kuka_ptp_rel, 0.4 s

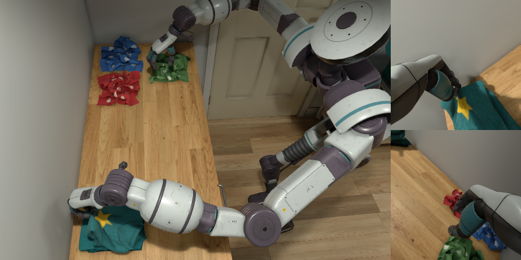R joints 70 85 -42 113 75 -57 20, 659 -481 985, 0 0 -100, 99 17 0, 50, tips 22 23 153, 30 93 155, 6 93 155. L joints 95 28 -48 64 48 -66 12, 1014 221 971, 7 0 -100, -97 21 -7, 0, tips 19 -45 153, 30 -62 155, 4 -62 153. Torso joints 426. Base. Camera 801 720 2019, -17 -59 -79, -98 20 5

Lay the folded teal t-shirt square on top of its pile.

R: PTP_REL {A1 -0.03, A2 0.04, A3 -0.02, A4 -0.05, A5 0.07, A6 0.08, A7 -0.07}
L: PTP_REL {A1 -0.43, A2 0.93, A3 1.14, A4 -1.92, A5 4.50, A6 1.88, A7 -8.59}
